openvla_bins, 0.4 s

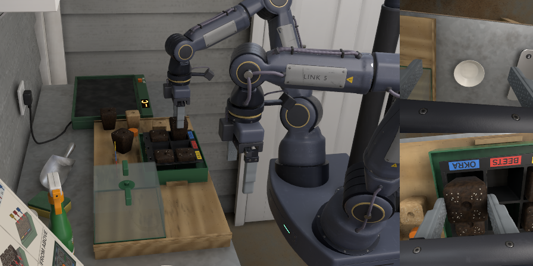R -64 -41 1474, -4 88 48, 19 48 -86, 51. L 80 75 989, -4 88 48, 20 47 -86, 110. Camera 822, 4 -88 -48

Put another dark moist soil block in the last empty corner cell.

127 152 141 128 128 128 104 128 128 128 128 128 128 255
